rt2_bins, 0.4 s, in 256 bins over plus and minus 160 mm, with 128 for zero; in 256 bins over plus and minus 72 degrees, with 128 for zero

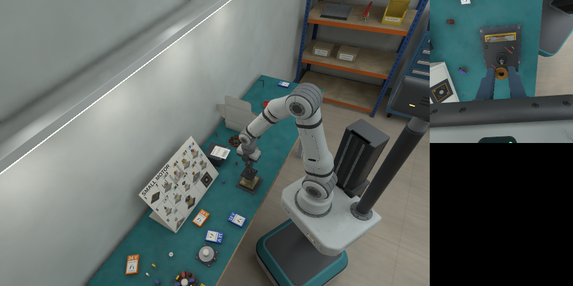R 190 -328 176, 0 0 -100, -46 89 0, 21. Base. Camera 652 353 1273, -26 -62 -74, -86 50 -11

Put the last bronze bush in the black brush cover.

0 127 129 117 129 127 128 235 128 128 128
